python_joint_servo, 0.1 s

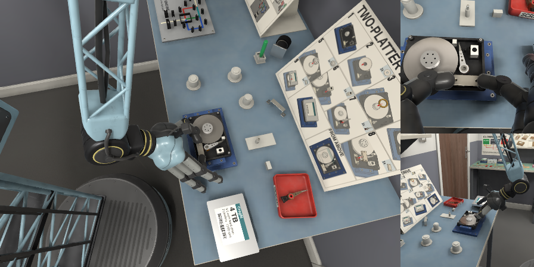R joints -52 68 -2 138 23 -68 107, 453 293 54, 67 21 -71, 30 -95 0, 32, tips 0 -31 158, 30 95 177, 0 25 161, -30 105 172. Torso joints 696. Camera 472 103 658, -4 37 -93, 99 10 -1
arm.servo_j([-0.900, 1.192, -0.041, 2.415, 0.400, -1.179, 1.875])
arm.gripper.move(0.032)
arm.move_thumb(0.000, -0.031, 0.158)
arm.move_index(0.030, 0.095, 0.177)
arm.move_middle(0.000, 0.025, 0.161)
arm.move_ring(-0.030, 0.105, 0.172)
torso.move(0.696)

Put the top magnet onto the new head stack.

arm.servo_j([-0.899, 1.189, -0.041, 2.416, 0.400, -1.177, 1.874])
arm.gripper.move(0.038)
arm.move_thumb(0.000, -0.034, 0.158)
arm.move_index(0.030, 0.106, 0.171)
arm.move_middle(0.000, 0.030, 0.161)
arm.move_ring(-0.030, 0.112, 0.167)
